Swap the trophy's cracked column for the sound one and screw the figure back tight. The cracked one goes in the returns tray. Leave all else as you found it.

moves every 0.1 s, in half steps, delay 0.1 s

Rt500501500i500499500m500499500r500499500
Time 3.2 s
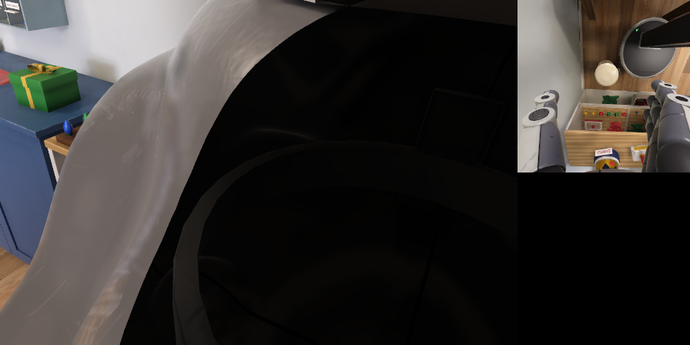C532 R503550259500600500413500549152t500408676i530590678m500590678r470590678e447418310

R500500507500494500500t500509500i500491500m500491500r500491500
R501500517500486500500t500512500i500488500m500488500r500488500
R503500534500472500500t500511499i500489499m500489499r500489499
R502500555500456500500t500508499i500490499m500490499r500490499
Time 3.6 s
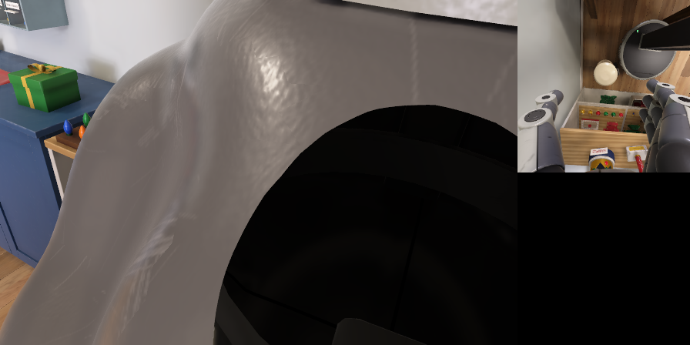C532 R503550260500600500411500545144t500415677i530582679m500582679r470582679e446418311

R503502576500440500500t500507500i500489500m500489500r500489500
R505502594500426500500t500507500i500488500m500488500r500488500
R505502601500418500500t500507500i500488500m500488500r500488500
R506502604500416500500t500507500i500488500m500488500r500488500
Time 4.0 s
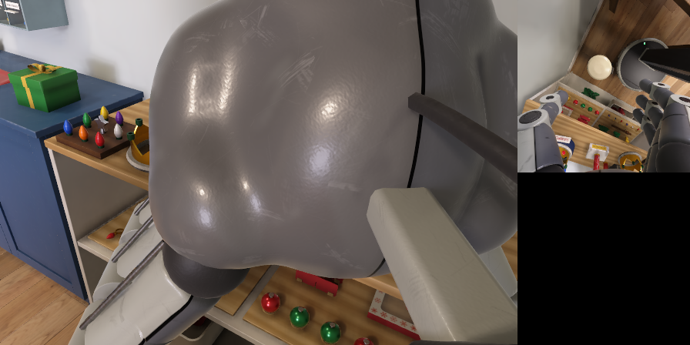C532 R504550279500600500400500493118t500425676i530567678m500567678r470567678e441415314

R506502604500416500500t500508499i500488500m500488500r500488500
R507502605502416501500t500508499i500488500m500488500r500488500
R506502604502416501500t500509499i500488500m500488500r500488500e490496508
R506502604502418501500t500510500i500488500m500488500r500488500e493498508
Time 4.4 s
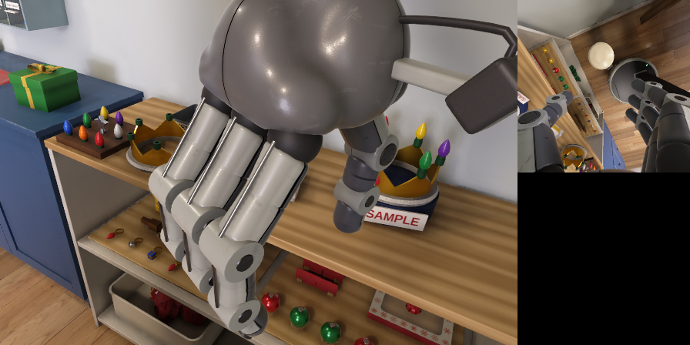C532 R506551302500600500425500434096t500434676i530553678m500553678r470553678e436413317

R506502604502418501500t500511500i500488500m500488500r500488500
R506502606500416500500t500511500i500495500m500495500r500495500
R507502605501416498500t500511500i500495500m500495500r500495500
R506502604503416499500t500512500i500496500m500496500r500496500
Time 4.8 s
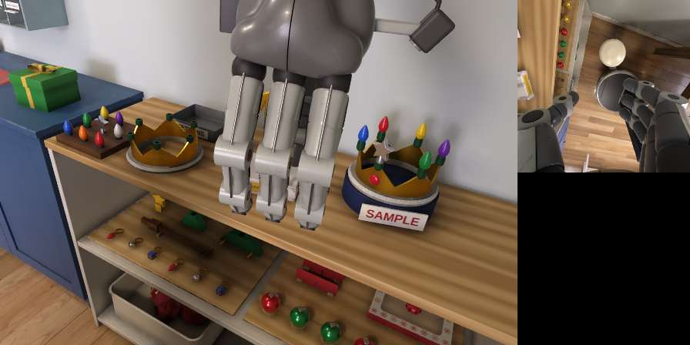C532 R507551326500600499481499402073t500445676i530542678m500542678r470542678e436413321

R504504603502418501500t500512500
R506504604502416501500t500501500i500499500m500499500r500499500
R507502605502416501500t500508499i500494499m500494499r500494499
R506502604500416500500t500504500i500499500m500499500r500499500
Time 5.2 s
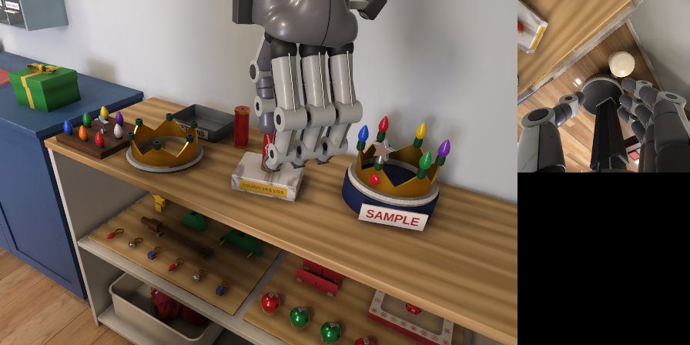C532 R508552349500600500545500411061t500454676i530539678m500539678r470539678e438415326

R506502604501416498500t500508499i500496499m500496499r500496499e526516518
R506502604503416499500t500516497i500493499m500493499r500493499
R508502603502418501500t500501500i500502500m500502500r500502500
R507502605502416501500t500498501
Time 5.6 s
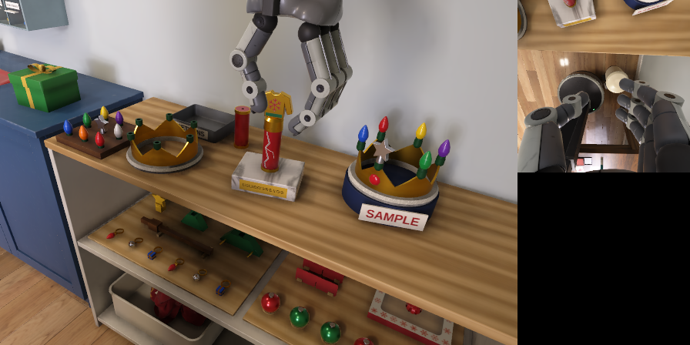C532 R509552372500600500590500457045t500465674i530533677m500533677r470533677e444419331

R505502605503416499500
R506502604501416498500
R506502604500416500500
R507504605502416501500
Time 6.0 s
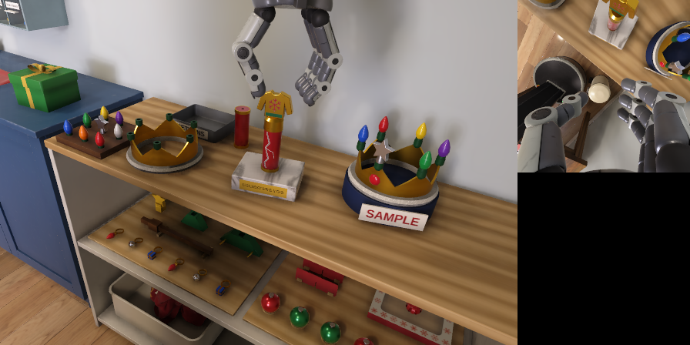C532 R510553395500600499598500521054t500460676i530538678m500538678r470538678e451426338

R506504604503416499500
R506502604501416498500e534550537
R505500601501418498500
R506502595500424500500
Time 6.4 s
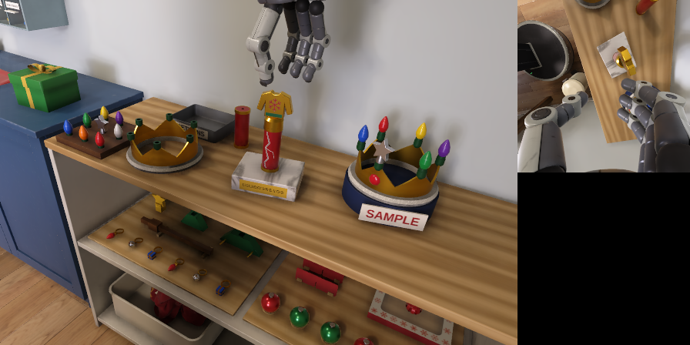C532 R511553418500600500565500576054t500460676i530538678m500538678r470538678e459436347

R504510575500438500500
R502518555503456499500
R502524532503474499500
R502526513501488498500
